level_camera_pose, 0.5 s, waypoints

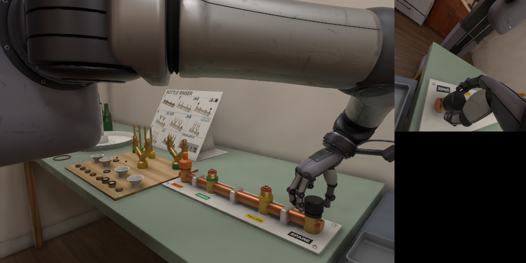R 235 257 501, 0 100 1, -99 0 -12, 46, tips 12 10 104, 20 69 106, 5 69 106, -9 33 55. Base. Camera 318, 0 20 98, 100 1 0
R559564375500600501401500488046t500500500i500500500m500500500r500500500 B500500500

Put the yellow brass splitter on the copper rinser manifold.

R559561375500600500432501426047
